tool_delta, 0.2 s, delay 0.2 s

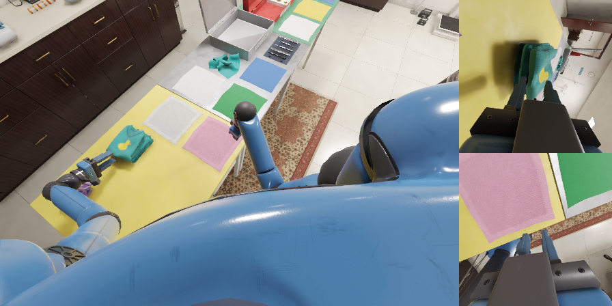R 41 700 403, -5 98 16, 68 -8 73, 26. L -568 748 308, 40 44 80, 19 -90 40, 38. Base. Camera 1647, 0 91 40, 100 0 0

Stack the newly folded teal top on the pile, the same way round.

R500500500 L499507475514500500500
